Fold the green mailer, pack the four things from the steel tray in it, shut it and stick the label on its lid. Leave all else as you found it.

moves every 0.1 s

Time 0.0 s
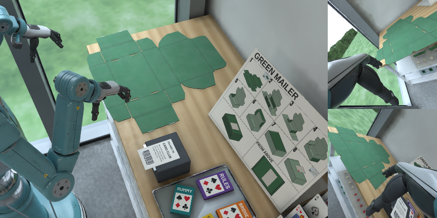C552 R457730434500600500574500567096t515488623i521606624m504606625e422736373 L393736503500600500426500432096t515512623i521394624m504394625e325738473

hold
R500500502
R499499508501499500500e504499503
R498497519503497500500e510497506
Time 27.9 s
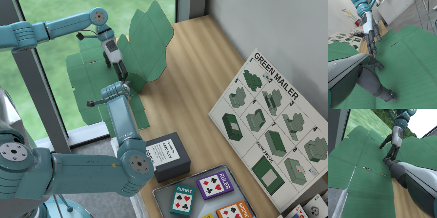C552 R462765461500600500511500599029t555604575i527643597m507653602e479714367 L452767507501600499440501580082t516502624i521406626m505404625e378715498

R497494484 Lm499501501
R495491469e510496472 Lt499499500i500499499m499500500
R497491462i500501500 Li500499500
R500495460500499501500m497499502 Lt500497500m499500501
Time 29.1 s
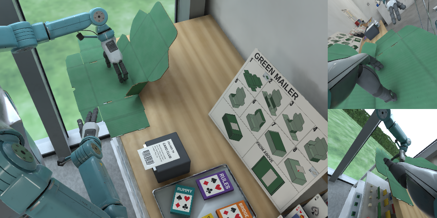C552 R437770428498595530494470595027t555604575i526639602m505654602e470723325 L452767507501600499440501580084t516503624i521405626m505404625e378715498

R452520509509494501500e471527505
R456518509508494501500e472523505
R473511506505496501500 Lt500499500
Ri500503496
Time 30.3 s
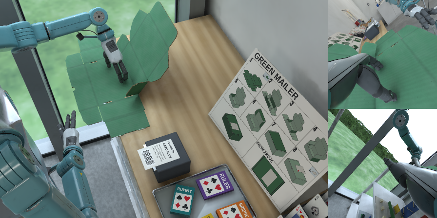C552 R417791441494589544488455589028t555604575i526640601m505653602e449740333 L452767507501600499440501580084t516503624i521404626m505404625e378715498

R504504527501505500500
R505498528500505500500
R506492525498505500500
R504479514494503499500
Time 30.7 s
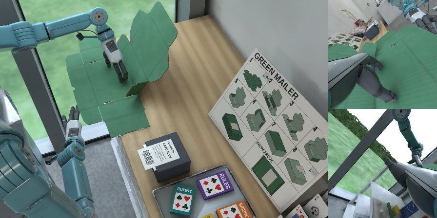C552 R419791452497590544494455589028t555604575i526640601m506653602e445743342 L452767507501600499440501580084t516503624i521404626m505404625e378715498

R504465504490502499500m499500500e530488518
R505459500488502500500
R507458502487504500500m498502498
R510460505487506500500
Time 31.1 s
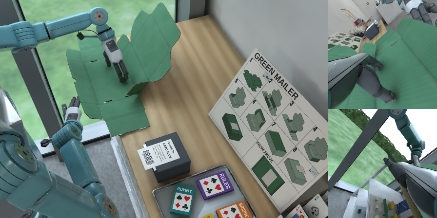C552 R421776452500596529498471596027t555604575i526640601m505651604e456738350 L453766507501600500440500580084t516503624i521404626m504404625e378714498

R515464507488506500500m498503496
R521471508488506501500m498502497
R525477510487506501500
R527484512487506501500m497505494
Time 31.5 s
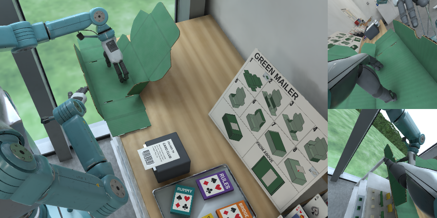C552 R428764454500599511506489599026t555604575i526640601m508650606e461733362 L453766507501600500440501580084t516503624i521404626m504404625e378715498

R527491513488507501500m495505494
R526498513488508501500m494507492
R522503512489508501500e503488522
R514504508493506501500m493505495
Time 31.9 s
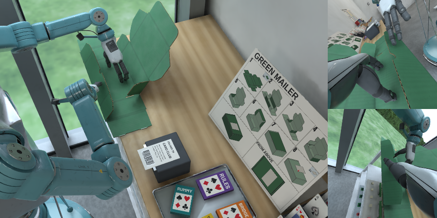C552 R437762458499600494514506599029t555604575i526640601m508655600e464727372 L453767507501600499440501580084t515502624i521404626m503403625e378715498

Rm492503497
Rm491501499
Rm491499500
Rm490499501
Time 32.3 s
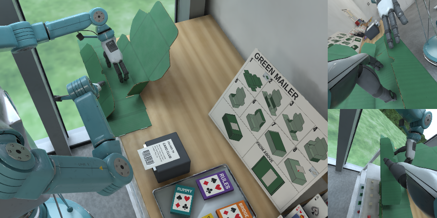C552 R437762459499600492515508599030t555604575i526640601m507657598e464727373 L453767507502600499440501580084t515502624i521404626m503403625e378715498

R503502498m490498501
R500497489498499500500m490498502
R496493479497497500500m491499501
R495492474496495501500m495497502
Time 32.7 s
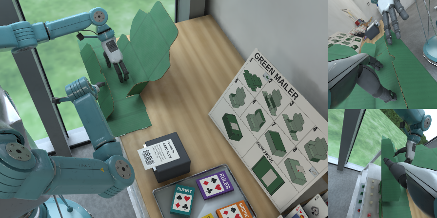C552 R436760454500600491512509599030t555604575i526640601m500657597e465727371 L453767507501600499440501580084t515502624i521404626m503403625e378715498

R496493472495494501500m496496504
R498494471494494501500m497497503
R500496470494494501500m497497503
R500497469493496504500m498497503
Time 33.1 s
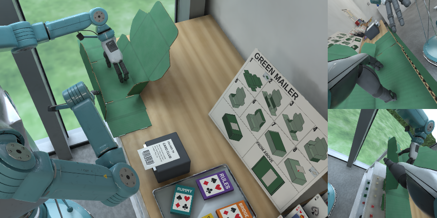C552 R435757442500599485502515599028t555604575i526641601m498654600e469726364 L453767507501600499440501580084t515502624i521404626m503403625e378715498

R500497468492498508500m500497503
R500496467491499512500m502498503
R500496470491500512500m503499502
R500498482494500508500i500499500m506501499
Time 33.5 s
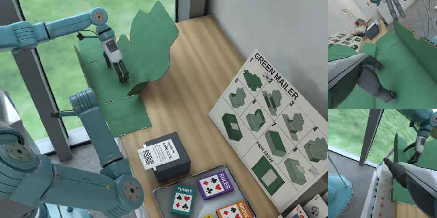C552 R434755428486596474497526597027t555604575i526641601m499651604e472725355 L453767507501600499440501580084t515502624i521404626m503403625e378715498

R500500494i500503496m506502498
hold
hold
R510500500497502502500
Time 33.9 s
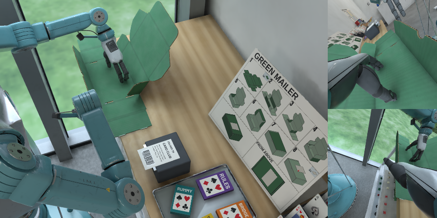C552 R434755426484595472496528596028t555604575i526640601m504653602e472725354 L453767507501600499440501580084t515502624i521404626m503403625e378715498

R518500500494504504500
R520496506493506505500
R517492514493508505500i500499500
R516490521496507504500i501503496
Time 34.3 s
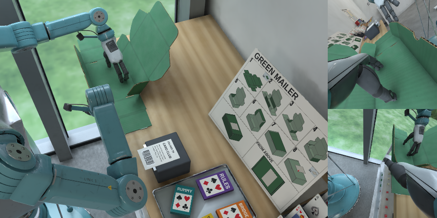C552 R441753428475590465501536593028t555604575i526640601m505653603e474722357 L453767507501600499440501580084t515502624i521404626m503403625e378715498

R514492525498504502500m499501499
R509493529500503500500m499501499
R503495531500503499500
R496497531501503499500m499502498
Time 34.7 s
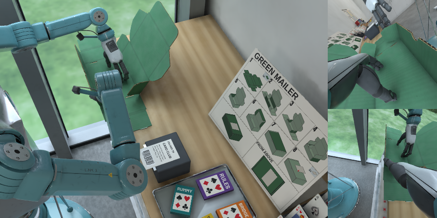C552 R444750440472589465506538592027t555604575i527641601m504652604e474720367 L453767507501600499440501580084t515502624i521404626m503403625e378715498

R489500530501503500500i500499500
R482502528501503500500i500504495m500501499
R479503524500503500500i501505493
R485503514i502506492
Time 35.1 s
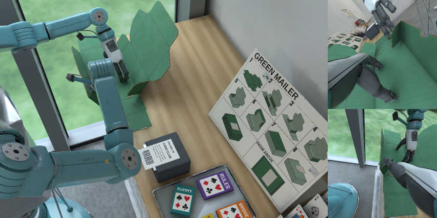C552 R438750451470589466510538592028t555604575i525640601m504654602e469719378 L453767507501600499440501580084t515502624i521404626m503403625e378715498

R494502505i502505493
Ri502504493
Ri502504493
Ri502503493
